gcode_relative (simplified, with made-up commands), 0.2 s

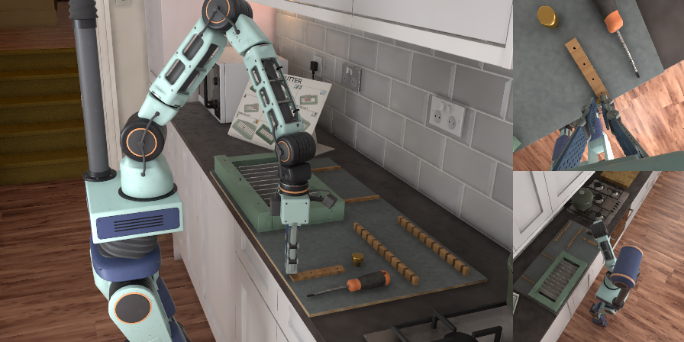R 309 -298 43, 0 0 -100, -27 -96 1, 12. Base. Camera -135 -1335 712, 30 88 -36, 95 -32 1

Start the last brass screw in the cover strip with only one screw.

G91 G1 X0.0 Y0.0 Z0.0 A0.0 B0.0 C0.0 S0.1
